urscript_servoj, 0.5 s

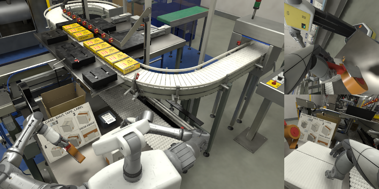R joints 26 53 -39 119 42 -54 53, 609 -195 228, -2 37 -93, 98 20 6, 56, tips 13 16 133, 25 88 135, 7 88 135, -11 89 131. L joints 59 50 -47 79 121 -93 -130, 644 205 287, 20 -50 -84, 92 38 0, 16, tips 16 -34 134, 24 -65 135, 6 -66 135, -11 -57 129. Torso joints 760. Base. Camera -339 171 1362, 70 -36 -62, -45 -89 1
servoj([0.4498, 0.9240, -0.6806, 2.0737, 0.7332, -0.9499, 0.9263]) # right
rq_move(117) # right
set_thumb([0.013, 0.016, 0.133]) # right
set_index([0.025, 0.088, 0.135]) # right
set_middle([0.007, 0.088, 0.135]) # right
set_ring([-0.011, 0.089, 0.131]) # right
servoj([1.0213, 0.8725, -0.8142, 1.3768, 2.1066, -1.6274, -2.2626]) # left
rq_move(216) # left
set_thumb([0.016, -0.034, 0.134]) # left
set_index([0.024, -0.065, 0.135]) # left
set_middle([0.006, -0.066, 0.135]) # left
set_ring([-0.011, -0.057, 0.129]) # left
set_torso([0.760])
set_base([0.000, 0.000, 0.0000])

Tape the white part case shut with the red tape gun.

servoj([0.4478, 0.9214, -0.6828, 2.0665, 0.7365, -0.9440, 0.9220]) # right
rq_move(114) # right
set_thumb([0.013, 0.015, 0.134]) # right
set_index([0.025, 0.087, 0.135]) # right
set_middle([0.007, 0.087, 0.135]) # right
set_ring([-0.011, 0.089, 0.132]) # right
servoj([1.0367, 0.9572, -0.7737, 1.6171, 2.1442, -1.4652, -1.9412]) # left
rq_move(253) # left
set_thumb([0.017, -0.068, 0.119]) # left
set_index([0.022, -0.045, 0.128]) # left
set_middle([0.006, -0.056, 0.131]) # left
set_ring([-0.011, -0.056, 0.130]) # left
set_base([0.000, 0.000, 0.0001])
